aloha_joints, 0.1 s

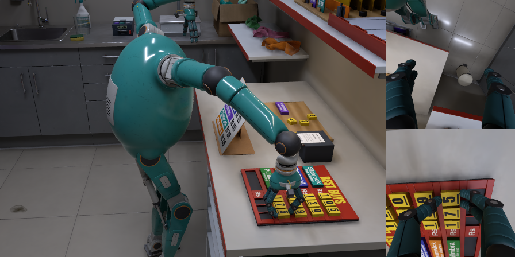R joints 74 109 -124 50 -29 63 -49, 175 -811 31, 4 -1 -100, -96 27 -4, 32, tips 0 -24 145, 12 24 146, -12 24 146. L joints 154 113 -112 127 -59 107 136, 268 365 272, -1 0 -100, -3 100 0, 126, tips 0 75 145, 12 -74 147, -12 -74 147. Torso joints 473. Base. Camera -396 -1658 822, 28 84 -46, 95 -32 -1
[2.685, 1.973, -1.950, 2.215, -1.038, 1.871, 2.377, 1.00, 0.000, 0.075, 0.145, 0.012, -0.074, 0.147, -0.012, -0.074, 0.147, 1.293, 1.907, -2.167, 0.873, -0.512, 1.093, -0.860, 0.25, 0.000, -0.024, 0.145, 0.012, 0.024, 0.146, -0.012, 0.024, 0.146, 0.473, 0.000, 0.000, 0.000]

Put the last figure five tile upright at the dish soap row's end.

[2.686, 1.973, -1.950, 2.215, -1.038, 1.871, 2.378, 1.00, 0.000, 0.075, 0.145, 0.012, -0.074, 0.147, -0.012, -0.074, 0.147, 1.293, 1.908, -2.166, 0.875, -0.516, 1.093, -0.857, 0.14, 0.000, -0.015, 0.143, 0.012, 0.018, 0.145, -0.012, 0.018, 0.145, 0.473, 0.000, 0.000, 0.000]
